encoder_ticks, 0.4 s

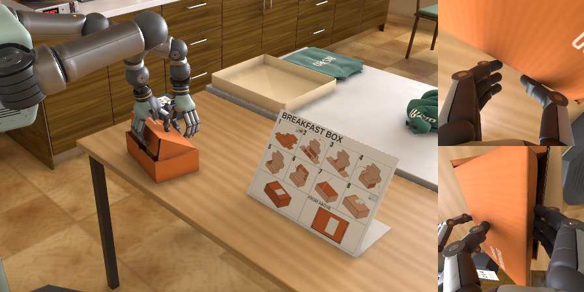R joints 102 0 -121 95 -59 -3 4, 518 30 133, 21 0 -98, -98 1 -21, 71, tips 0 -45 145, 23 44 147, 0 44 146, -23 44 147. L joints 82 6 -108 40 -68 20 60, 654 81 76, -7 -20 -98, -39 91 -16, 30, tips 0 25 145, 23 -22 147, 0 -23 147, -23 -23 146. Torso joints 790. Base. Camera -99 -1433 1011, 44 74 -51, 86 -51 0
3210,2050,666,3129,1380,2018,2098,71,0,-45,145,23,44,147,0,44,146,-23,44,147,2978,2119,824,2503,1280,2276,2730,30,0,25,145,23,-22,147,0,-23,147,-23,-23,146,790,0,0,2048

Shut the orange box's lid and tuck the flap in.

3193,2031,642,3176,1384,1894,2159,69,0,-45,145,23,42,147,0,43,146,-23,41,147,2977,2118,823,2502,1280,2276,2730,30,0,24,145,23,-23,147,0,-22,147,-23,-22,147,790,0,0,2048
